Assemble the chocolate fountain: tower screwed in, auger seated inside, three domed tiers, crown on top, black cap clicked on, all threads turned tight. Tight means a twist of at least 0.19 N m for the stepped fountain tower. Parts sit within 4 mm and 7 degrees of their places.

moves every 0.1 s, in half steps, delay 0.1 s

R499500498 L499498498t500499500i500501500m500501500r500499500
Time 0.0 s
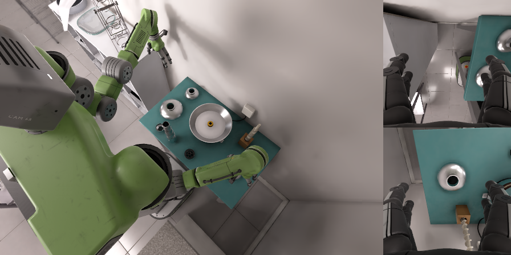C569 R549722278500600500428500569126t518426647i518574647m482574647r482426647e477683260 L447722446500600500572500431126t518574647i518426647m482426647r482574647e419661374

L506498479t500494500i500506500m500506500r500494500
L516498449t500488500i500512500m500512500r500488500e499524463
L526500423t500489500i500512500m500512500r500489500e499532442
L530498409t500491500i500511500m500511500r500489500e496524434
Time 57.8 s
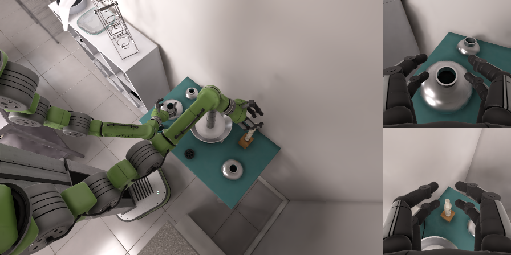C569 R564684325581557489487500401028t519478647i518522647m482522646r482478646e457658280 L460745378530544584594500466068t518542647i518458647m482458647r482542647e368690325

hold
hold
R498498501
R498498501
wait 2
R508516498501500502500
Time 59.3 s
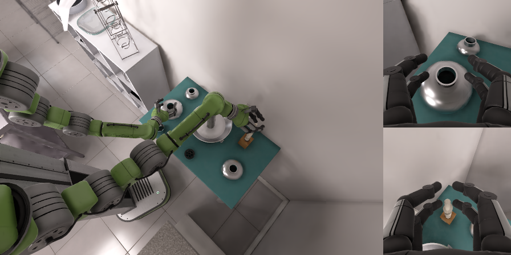C569 R569695325581558489487500401015t519485647i518516647m482517646r482484646e460659280 L460745378530544584594500466068t518542647i518458647m482458647r482542647e368690325

Rt500505500i500494500m500495500r500505500
Rt500505500i500494500m500495500r500505500
Rt500505500i500494500m500499500r500501500
Rt500505500i500494500m500500499
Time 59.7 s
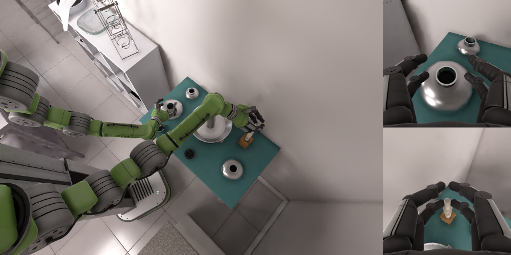C569 R569695325581558489487500401004t519490647i518510647m482513647r482487647e460659280 L460745378530544584594500466068t518542647i518458647m482458647r482542647e368690325

Rt500502499i500497498m500495498r500505498
R497496499t500504497i500493496m500490496r500510496
R497482499t500504497i500493496m500489497r500510496
R499466498t500502499i500497498m500494498r500506498
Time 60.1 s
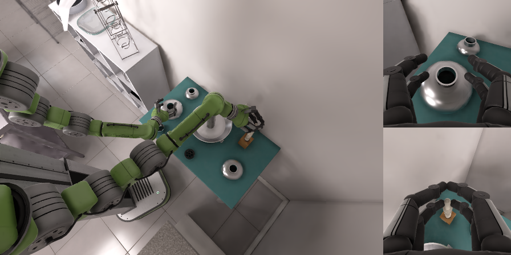C569 R569695324581558489487500401000t519494646i518506646m482512646r482488647e460659280 L460745378530544584594500466068t518542647i518458647m482458647r482542647e368690325

R499458498
R497460499
R497466499i500497499
R497476499
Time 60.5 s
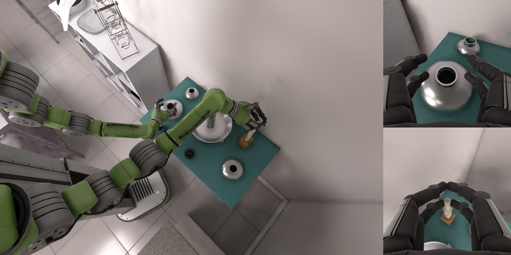C569 R569687325581558489487500401000t519493646i518507646m482512647r482488647e460657280 L460745378530544584594500466068t518542647i518458647m482458647r482542647e368690325

hold
hold
hold
hold
R497474499
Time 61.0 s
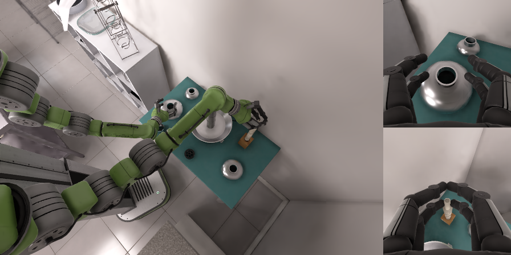C569 R569685325581558489487500401000t519493646i518507646m482512647r482488647e460656280 L460745378530544584594500466068t518542647i518458647m482458647r482542647e368690325

R494448500
R486422502
R475414506
R464402513
